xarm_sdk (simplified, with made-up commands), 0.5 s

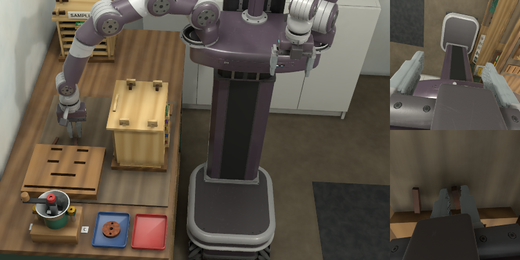R 230 -613 46, 4 1 -100, -14 99 1, 20. L 273 86 413, 0 0 -100, 0 -100 0, 94. Base. Camera 1536 -192 1457, -69 0 -72, -3 100 3
right.set_servo_cartesian([230.4, -612.6, 46.0, 179.5, 2.2, -171.7])
right.set_gripper_position(179)
left.set_servo_cartesian([272.7, 86.2, 413.0, -179.9, 0.1, 0.0])
left.set_gripper_position(850)
base.move(0.0, 0.0, 0.0)

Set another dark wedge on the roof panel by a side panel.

right.set_servo_cartesian([234.7, -613.7, 31.0, 180.1, 2.8, -171.7])
left.set_servo_cartesian([272.8, 86.0, 413.0, -179.9, 0.0, 0.0])
